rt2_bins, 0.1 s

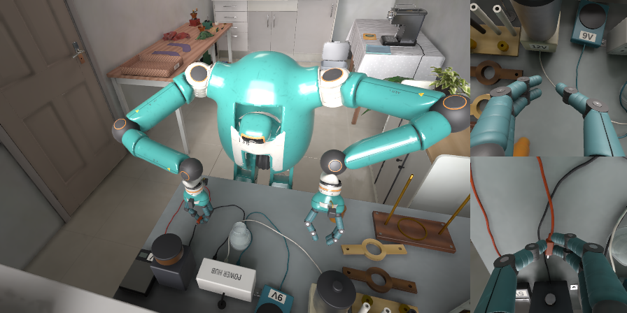R 365 -166 53, 4 -1 -100, 3 100 -1, 5, tips 0 -10 143, 12 12 144, -12 12 146. L 401 253 128, 43 2 -90, 2 -100 -1, 21, tips 0 20 146, 12 -18 147, -12 -18 147. Base. Camera 881 147 828, -73 -23 -65, -26 96 -5

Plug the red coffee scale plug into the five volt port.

0 121 142 130 128 128 132 255 128 128 128 128 128 128 128 128 128 128 128 128 128 128 128 213 128 128 128 128 128 128 128 128 128 128 128 128
